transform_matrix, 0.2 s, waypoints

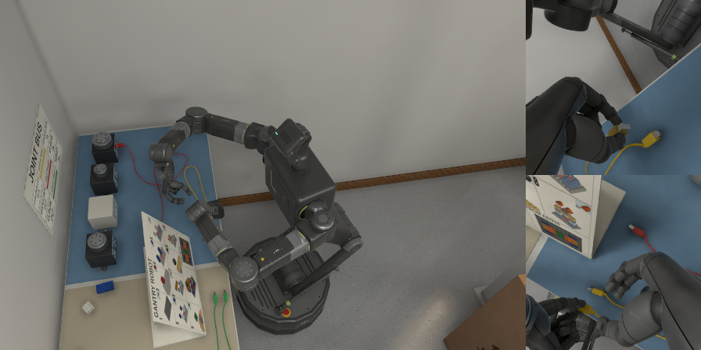R 420 -169 190, -62 43 -66, 71 -6 -70, 32, tips 15 23 124, 23 70 125, 6 70 125, -10 40 66, -22 40 60. L 346 -111 78, 19 -51 -84, 97 -4 24, 0, tips 14 -36 124, 18 -59 125, 6 -44 68, -10 -40 60, -21 -40 54. Base. Camera 606 848 1652, -28 -54 -79, -90 43 3
right matrix: 0.337 0.709 -0.619 0.420 0.903 -0.058 0.425 -0.169 0.266 -0.702 -0.660 0.190; gripper: 0.032; thumb: 0.015 0.023 0.124; index: 0.023 0.070 0.125; middle: 0.006 0.070 0.125; ring: -0.010 0.040 0.066; little: -0.022 0.040 0.060
left matrix: 0.152 0.971 0.186 0.346 0.860 -0.037 -0.509 -0.111 -0.487 0.237 -0.840 0.078; gripper: 0.000; thumb: 0.014 -0.036 0.124; index: 0.018 -0.059 0.125; middle: 0.006 -0.044 0.068; ring: -0.010 -0.040 0.060; little: -0.021 -0.040 0.054
base: 0.000 0.000 0.000

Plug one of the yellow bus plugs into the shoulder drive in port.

right matrix: 0.337 0.709 -0.619 0.418 0.903 -0.058 0.426 -0.168 0.266 -0.703 -0.660 0.187; index: 0.023 0.071 0.125; little: -0.021 0.040 0.060
left matrix: 0.248 0.913 0.324 0.356 0.851 -0.046 -0.523 -0.109 -0.462 0.406 -0.788 0.091; thumb: 0.017 -0.055 0.117; index: 0.019 -0.040 0.118; middle: 0.006 -0.044 0.066; ring: -0.010 -0.040 0.058; little: -0.020 -0.040 0.053
